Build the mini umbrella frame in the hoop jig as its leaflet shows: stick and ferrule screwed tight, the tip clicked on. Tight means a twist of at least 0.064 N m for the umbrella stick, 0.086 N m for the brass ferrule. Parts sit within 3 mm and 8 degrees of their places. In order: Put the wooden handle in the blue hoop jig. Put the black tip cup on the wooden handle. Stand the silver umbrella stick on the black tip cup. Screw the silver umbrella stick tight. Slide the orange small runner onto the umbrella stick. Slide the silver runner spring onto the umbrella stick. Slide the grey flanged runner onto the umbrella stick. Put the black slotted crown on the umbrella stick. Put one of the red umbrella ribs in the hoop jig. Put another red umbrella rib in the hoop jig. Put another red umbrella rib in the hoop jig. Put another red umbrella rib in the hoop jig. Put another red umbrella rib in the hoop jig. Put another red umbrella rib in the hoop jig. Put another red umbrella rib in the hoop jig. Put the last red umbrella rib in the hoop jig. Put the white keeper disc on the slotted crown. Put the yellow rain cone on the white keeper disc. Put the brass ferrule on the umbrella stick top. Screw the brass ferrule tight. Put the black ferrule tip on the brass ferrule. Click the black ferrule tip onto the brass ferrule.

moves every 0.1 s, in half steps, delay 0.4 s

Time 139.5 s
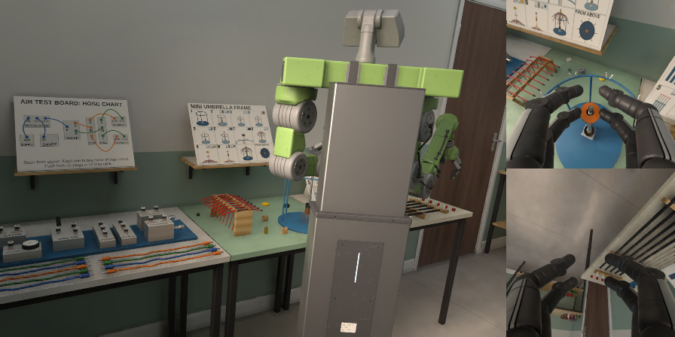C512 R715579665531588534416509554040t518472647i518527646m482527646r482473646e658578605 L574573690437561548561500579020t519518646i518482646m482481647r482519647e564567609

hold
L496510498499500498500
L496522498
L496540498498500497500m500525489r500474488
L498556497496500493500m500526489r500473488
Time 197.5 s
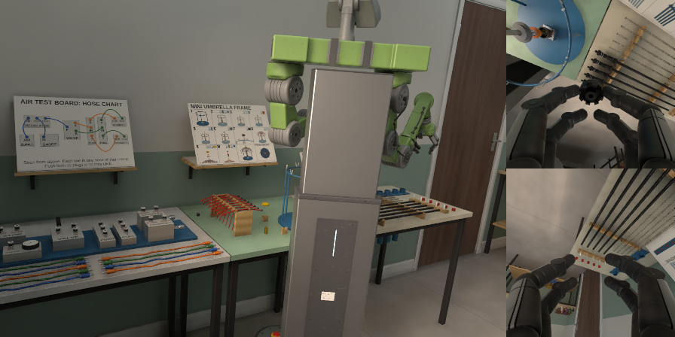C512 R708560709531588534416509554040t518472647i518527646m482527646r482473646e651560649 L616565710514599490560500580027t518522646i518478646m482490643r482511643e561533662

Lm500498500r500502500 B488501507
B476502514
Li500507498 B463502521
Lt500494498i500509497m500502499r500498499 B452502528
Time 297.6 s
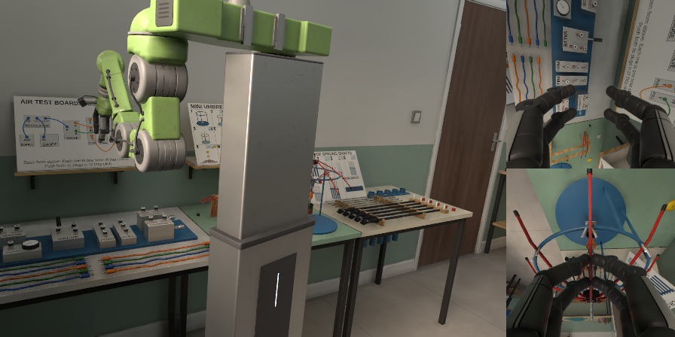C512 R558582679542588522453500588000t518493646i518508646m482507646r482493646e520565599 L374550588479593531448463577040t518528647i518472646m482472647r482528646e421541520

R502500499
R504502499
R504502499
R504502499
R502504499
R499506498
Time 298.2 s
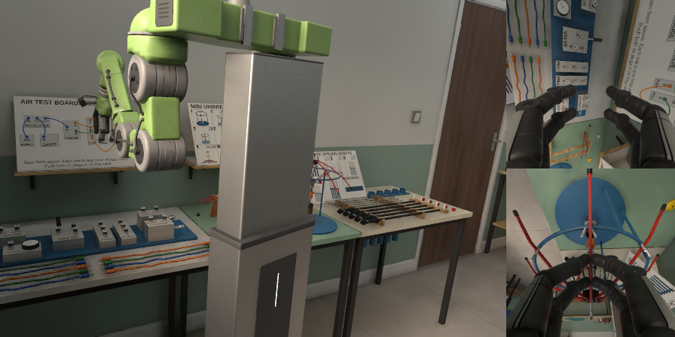C512 R558582679542588522452500588000t518493646i518508646m482507646r482493646e520565599 L374550588479593531448463577040t518528647i518472646m482472647r482528646e421541520

R497506497500498500500
R497504495
R497500495502498501500
R499498498
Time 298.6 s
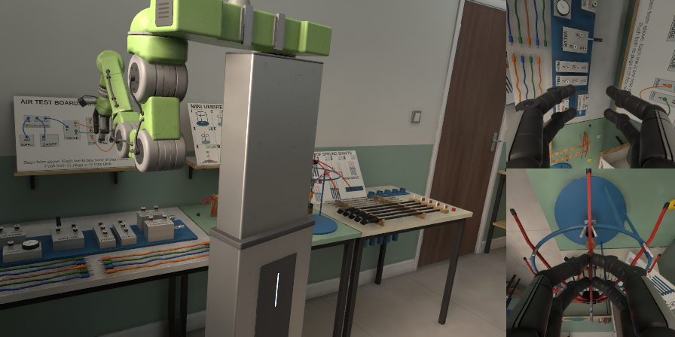C512 R558583679542588522453500588000t518493646i518508646m482507646r482493646e520566599 L374550588479593531448463577040t518528647i518472646m482472647r482528646e421541520

hold
R501498498
Rt500509496i500486493m500485493r500514493
Rt500503499i500495498m500495498r500505498
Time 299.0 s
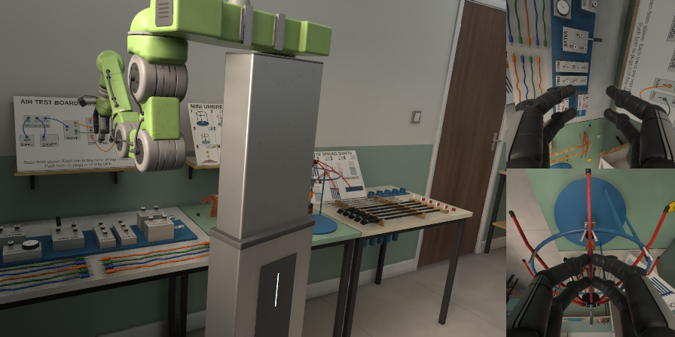C512 R558584679541588523451500587000t518493646i518507646m482507646r482493646e520566598 L374550588479593531448463577040t518528647i518472646m482472647r482528646e421541520

Rt500499500i500501500m500501500r500499500
Rt500499500m500501500r500499500
Rt500498500i500502500m500502500r500498500
Rt500498500i500502500m500502500r500498500
hold
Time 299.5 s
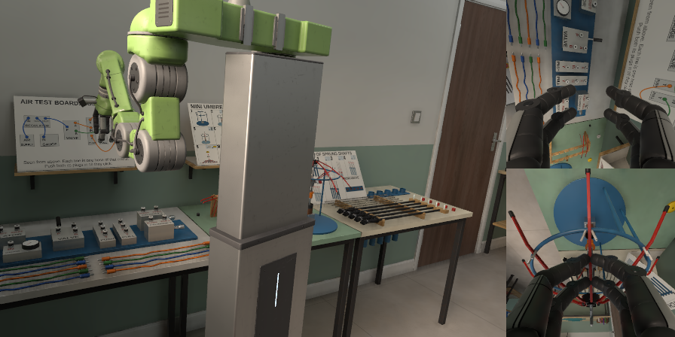C512 R558584679541588523451500587000t518492646i518508646m482508647r482492646e520566598 L374550588479593531448463577040t518528647i518472646m482472647r482528646e421541520

Rm500502500
Rt500499500i500501500r500499500
Rt500499500i500501500r500499500
R499496496t500499500m500501500r500499500
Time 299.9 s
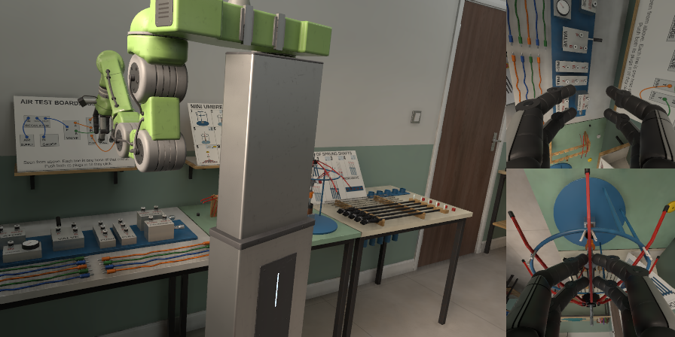C512 R558584679541588523451500587005t518490646i518510646m482510647r482490646e520566598 L374550588479593531448463577040t518528647i518472646m482472647r482528646e421541520

R497492495t500499500i500501500r500499500
R493484494
R484470492
R468460490501500498500t500498500i500502500m500502500r500498500
R441464489503500495500
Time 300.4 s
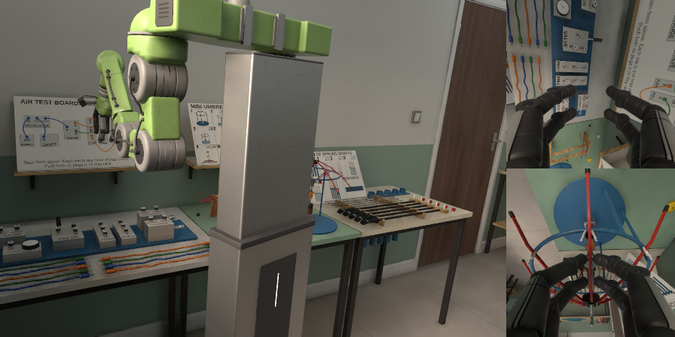C512 R558584679541588523451500587007t518488646i518512646m482512647r482488646e520566598 L374550588479593531448463577040t518528647i518472646m482472647r482528646e421541520

R416476489506500493500r500498500
R398488488506500491500
R390496488508500492500
R390502488509500490500
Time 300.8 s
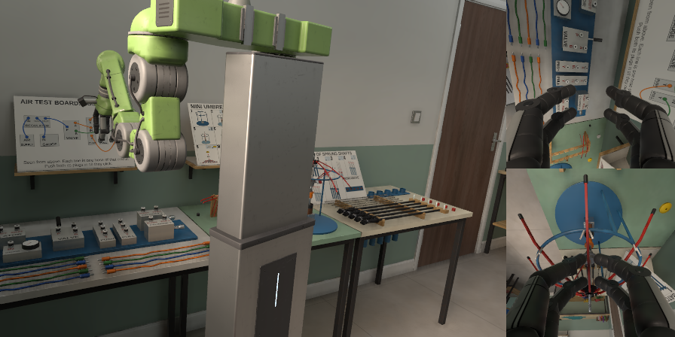C512 R553577678542587524451499587010t518487647i518513646m482513647r482487646e519565599 L374550588479593531448463577040t518528647i518472646m482472647r482528646e421541520

R395502489508502492500
R418502491506500493500
R446500494503500497500
R474498495502500499500
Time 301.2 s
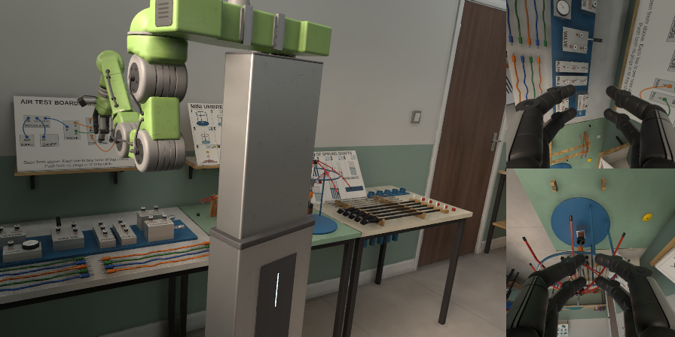C512 R531575676548583529451498587012t518486647i518514646m482514647r482486647e510566595 L374550588479593531448463577040t518528647i518472646m482472647r482528646e421541520

R492498498
hold
R501498498
hold
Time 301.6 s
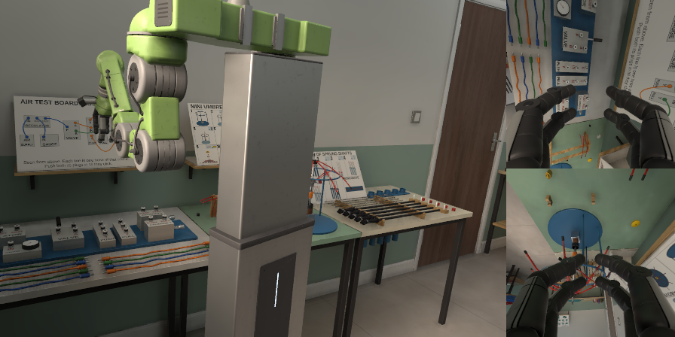C512 R516576675552579532451497587012t518486647i518514646m482514647r482486647e503567592 L374550588479593531448463577040t518528647i518472646m482472647r482528646e421541520

R501504496e499504502 L499506498e498506501
R501516496e499516502 L501516498e498518501
R501528498e499528502 L501528496e499530502
R501538498e499538502 L501538496e500540500
R501548498e500544500 L501550498e500548500
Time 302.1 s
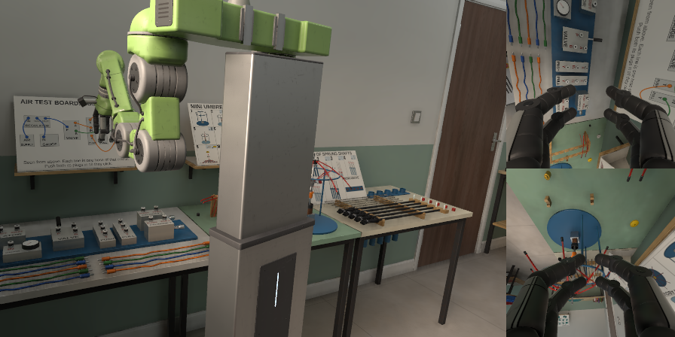C512 R515576675552579532451496587012t518486647i518514646m482514647r482486647e502567592 L374550588479593531448463577040t518528647i518472646m482472647r482528646e421541520

R501552498e501548498 L501552498e500552500
R501548498500500500500e500546500 L501548496e499550502
R501546496e499548502 L499546496e499548502
R501544496e499546502 L499546498e498546501
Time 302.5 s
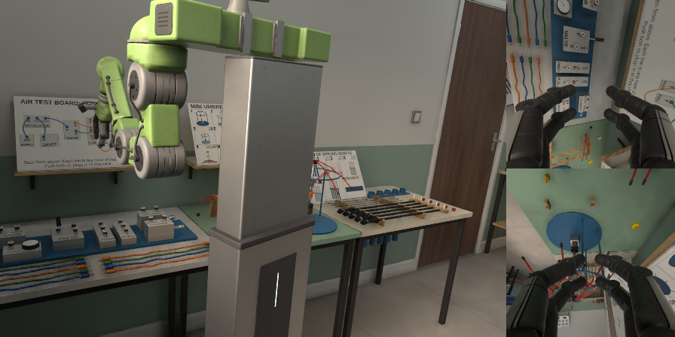C512 R515582675552579532451496587012t518486647i518514646m482514647r482486647e502572592 L374556588479593531448463577040t518528647i518472646m482472647r482528646e421547520

R499542498e499544502 L501544498e499544502
R499542498e499542502 L501542496e499544502
R501542498e499542502 L501542496e499544502
R501540498e499542502 L501540498e499542502
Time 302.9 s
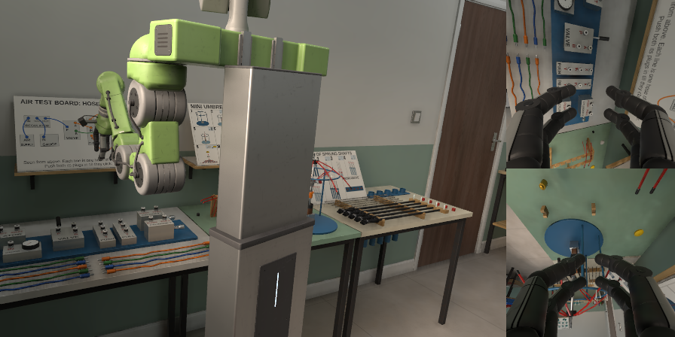C512 R515593675552579532451496587012t518486647i518514646m482514647r482486647e502583592 L374567588479593531448463577040t518528647i518472646m482472647r482528646e421557520

R501540498e499542502 L501540498e499540502
R501538498e499542502 L501538498e498540501
R501540496e499542502 L501542496e498542501
R501540496e500542500 L501542496e499544502
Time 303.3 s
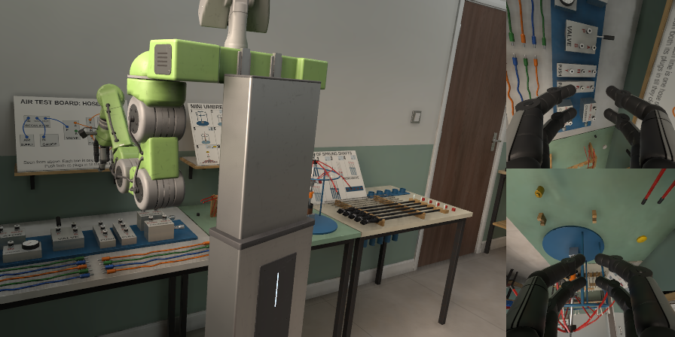C512 R515602675552579532451496587012t518486647i518514646m482514647r482486647e502592592 L374576588479593531448463577040t518528647i518472646m482472647r482528646e421567520

R501540498e499542502 L501540498e498542501
R501536498e499540504 L499534498e497538503
R501528498e498536506 L501528498e497532503
R501514498e499522504 L501516498e498518501
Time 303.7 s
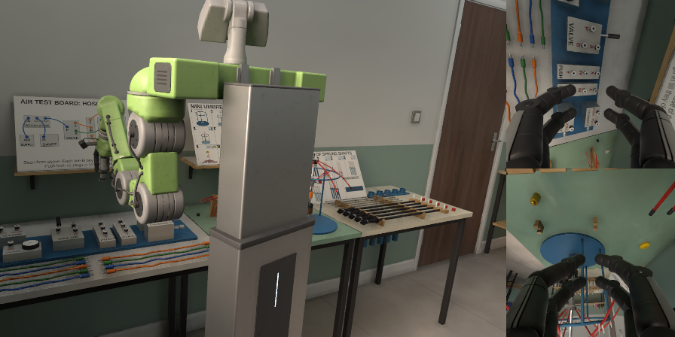C512 R515611675552579532451496587012t518486647i518514646m482514647r482486647e502601592 L374585588479593531448463577040t518528647i518472646m482472647r482528646e421576520

hold
hold
L501500496
hold
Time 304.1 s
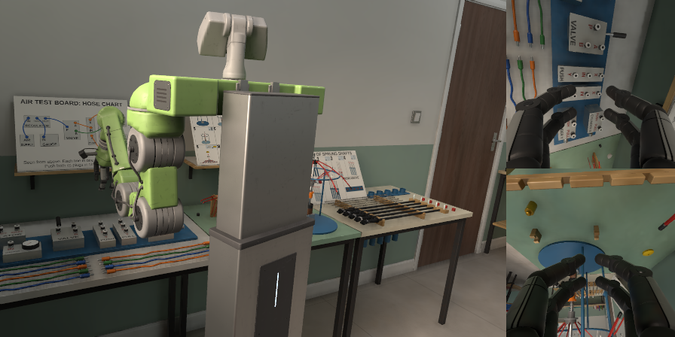C512 R515619675552579532451496587012t518486647i518514646m482514647r482486647e502610592 L374593588479593531448463577040t518528647i518472646m482472647r482528646e421584520

hold
R483494494502498499500
R464488489504498499500
R436480483509496498500
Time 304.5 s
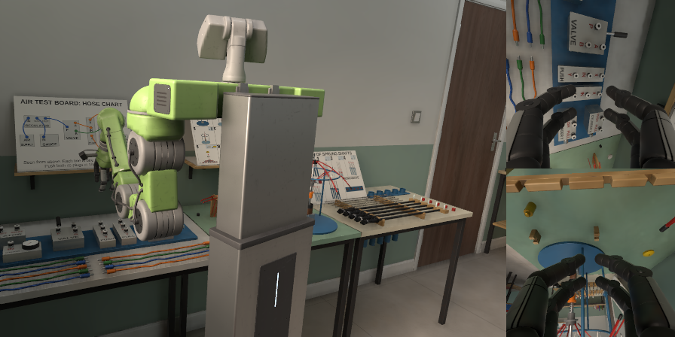C512 R515619675552579532451496587012t518486647i518514646m482514647r482486647e502610592 L374593588479593531448463577040t518528647i518472646m482472647r482528646e421584520

R414474480513494497500
R401476476516494496500
R397484475513496497500
R397496473509496498500
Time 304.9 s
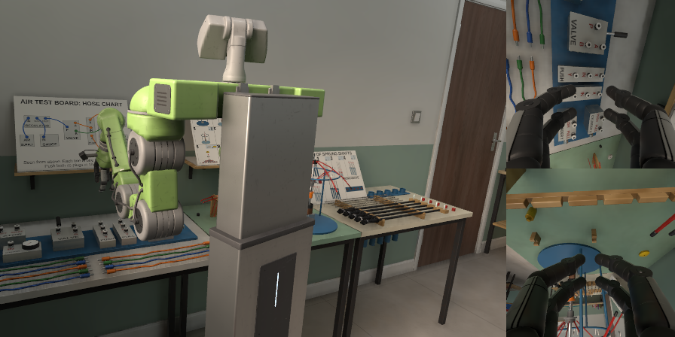C512 R510618674552578534450495587012t518486647i518514646m482514647r482486647e501610591 L374593588479593531448463577040t518528647i518472646m482472647r482528646e421584520

R398506471507496498500
R397514473507498496500
R398516480507500496500
R403518500504504491500
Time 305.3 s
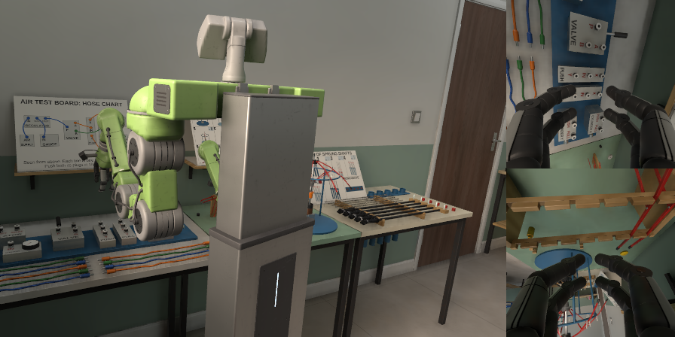C512 R489614669552573544447488584012t518486647i518514646m482514647r482486647e494610588 L374593588479593531448463577040t518528647i518472646m482472647r482528646e421584520

R413522517502508484500
R436520525500510485500
R459514522499508489500
R482504514
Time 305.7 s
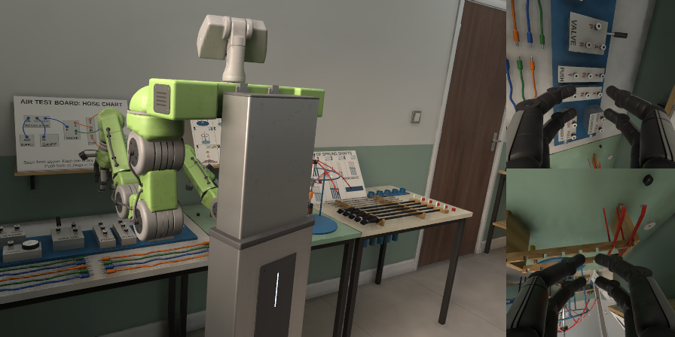C512 R468617665555569548446486583012t518486647i518514646m482514647r482486647e484608587 L374593588479593531448463577040t518528647i518472646m482472647r482528646e421584520

hold
hold
hold
R509506504
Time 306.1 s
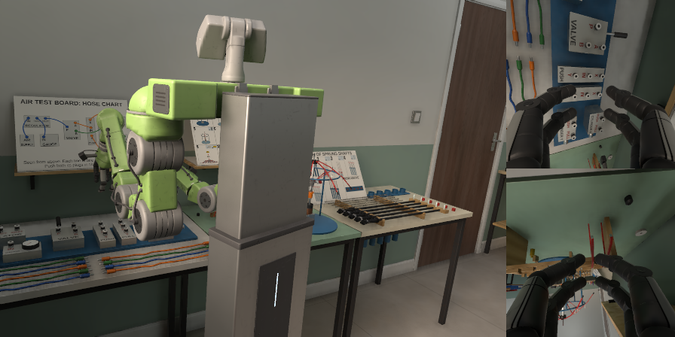C512 R455620670565562543450492586012t518486647i518514646m482514647r482486647e472601593 L374594588479593531448463577040t518528647i518472646m482472647r482528646e421584520

R518514511
R525520515
R529520516500500500500
R524516512
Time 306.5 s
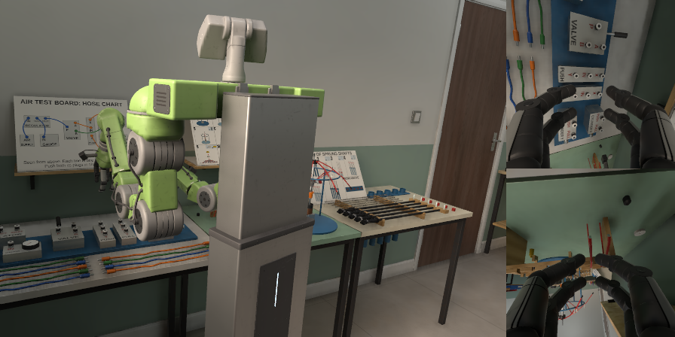C512 R455620670564563544450491586012t518486647i518514646m482514647r482486647e471601594 L374593588479593531448463577040t518528647i518472646m482472647r482528646e421584520

R514510508
R506504502
R502500499
hold
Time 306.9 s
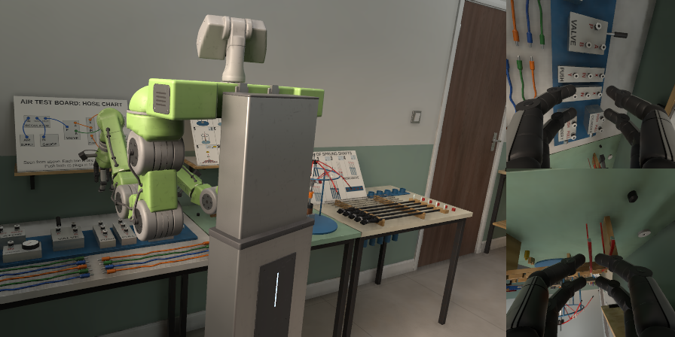C512 R460625674565563544450492586012t518486647i518514646m482514647r482486647e474603594 L374593588479593531448463577040t518528647i518472646m482472647r482528646e421584520

Rt500503500i500498500m500497500r500503500
Rt500505500i500496500m500495500r500505500
Rm500495500
Rt500505500i500496500m500494500r500505500
Rt500505500i500496500m500494500r500505500
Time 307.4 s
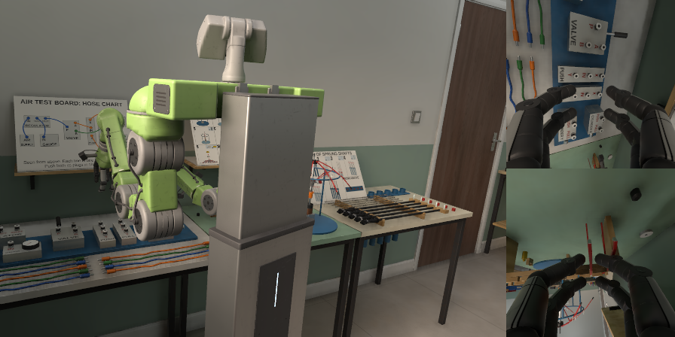C512 R461626675564563544450491586012t518486647i518514646m482514647r482486647e475604595 L374593588479593531448463577040t518528647i518472646m482472647r482528646e421584520

Rt500505500i500496500r500505500
Rt500503499i500496498m500495498r500504498
Rt500508495i500486493m500488493r500512493
Rt500513492i500478488m500480488r500519489
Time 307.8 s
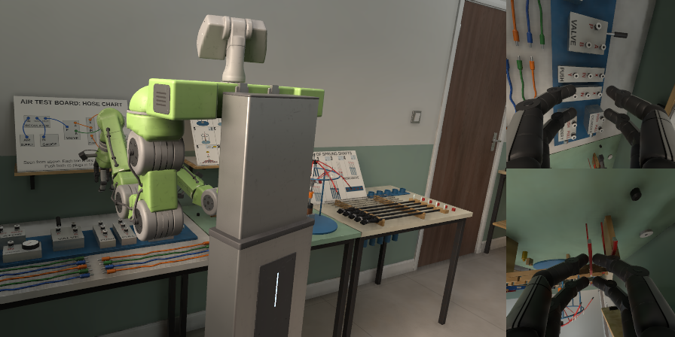C512 R461626675564563544450491586003t518491647i518510646m482509647r482490647e475604594 L374593588479593531448463577040t518528647i518472646m482472647r482528646e421584520

Rt500515491i500478488m500479487r500521488
Rt500515492m500479488
hold
Rt500514493
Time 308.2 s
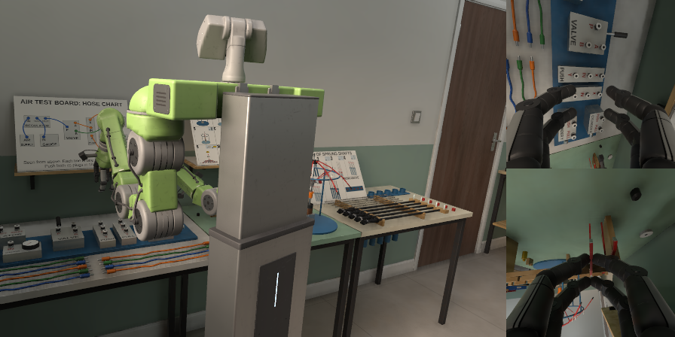C512 R461626675564563544450491586000t518493647i518509646m482505646r482493646e475604595 L374593588479593531448463577040t518528647i518472646m482472647r482528646e421584520

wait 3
R501496498503500495500
R501490498505500489500
R499486498508500484500
R501482498511500480500
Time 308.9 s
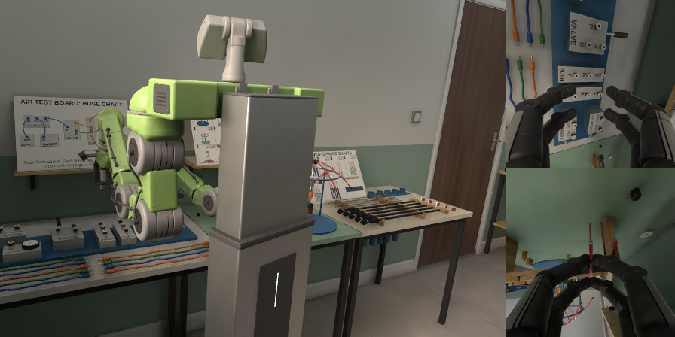C512 R461626675564563544450491586000t518494646i518508646m482504645r482494645e475604594 L374593588479593531448463577040t518528647i518472646m482472647r482528646e421584520

R503482495508500486500
R509484490502500492500
R516488479499502496500
R520490470497504497500
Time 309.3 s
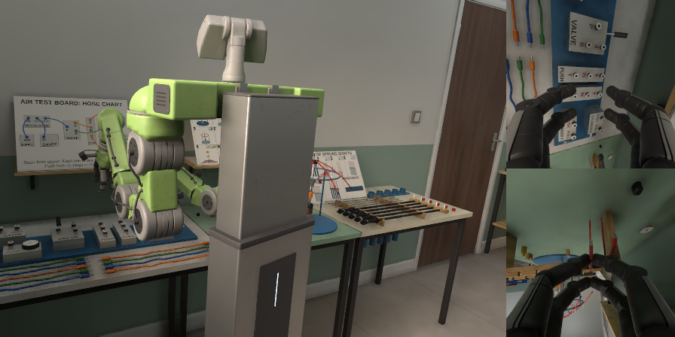C512 R461624675569557546449492586000t518494646i518508646m482504645r482494645e474604594 L374593588479593531448463577040t518528647i518472646m482472647r482528646e421584520

R523492460495504497500
R525490459493504496500
R526480463493504496500
R525466474495504497500
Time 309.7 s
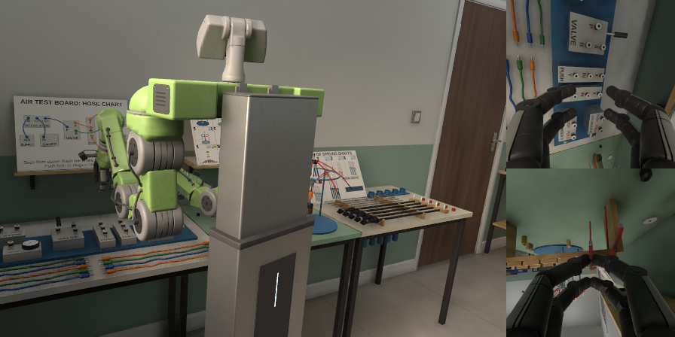C512 R463621673573550547449493586000t518494646i518508646m482504645r482494645e474605592 L374593588479593531448463577040t518528647i518472646m482472647r482528646e421584520

R520456487
R517452498
R514452504
R515450504
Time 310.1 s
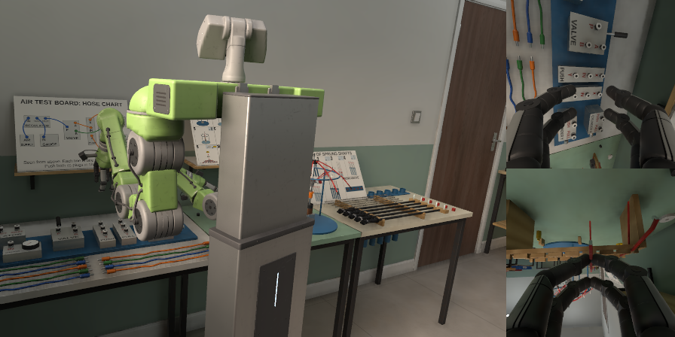C512 R468618665575550543451498587000t518494646i518508646m482504645r482494645e477606588 L374593588479593531448463577040t518528647i518472646m482472647r482528646e421584520

R528434511
R543420519498500501500
R561420528495500505500
R573426536494500507500
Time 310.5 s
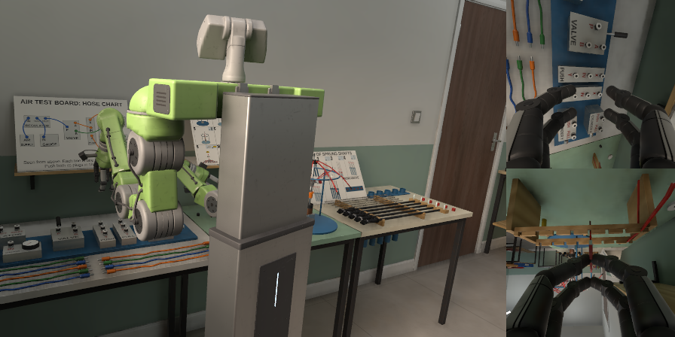C512 R471609664575550542451500587000t518494646i518508646m482504645r482494645e478603588 L374593588479593531448463577040t518528647i518472646m482472647r482528646e421584520

R583430540494500509500
R585432541494500509500
R585430541494500509500
R583432538494500509500
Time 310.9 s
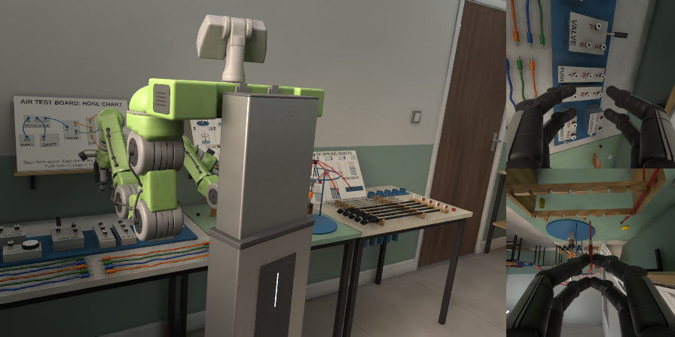C512 R480594668575552541451501587000t518494646i518508646m482504645r482494645e480596592 L374593588479593531448463577040t518528647i518472646m482472647r482528646e421584520

R583432538494500509500
R586436537494498509500
R590440534496498509500
R595444533497496512500
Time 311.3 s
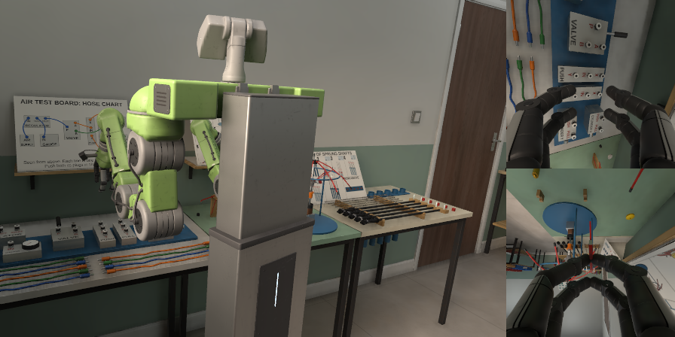C512 R497580677571559538452502587000t518494646i518508646m482504645r482494645e485590601 L374593588479593531448463577040t518528647i518472646m482472647r482528646e421584520

R598448529497496512500
R600450528495496511500
R600450528497496512500
R598452529497496512500
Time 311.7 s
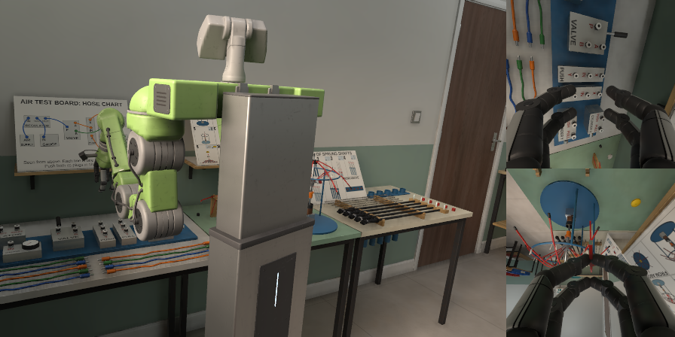C512 R515567685567566535451503587000t518494646i518508646m482504645r482494645e493580612 L374593588479593531448463577040t518528647i518472646m482472647r482528646e421584520

R599454526497496512500
R602456522495496513500
R605458517494498515500
R608464514494498517500
